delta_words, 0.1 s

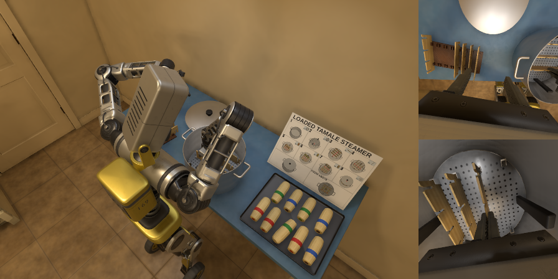R -9 996 687, 0 100 0, -67 0 -75, 3. L -195 826 916, 0 100 0, 61 0 -79, 73. Base. Camera 1109, -1 77 64, 100 2 0

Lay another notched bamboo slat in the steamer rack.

R down 11 close 3 L right 0 B500500500
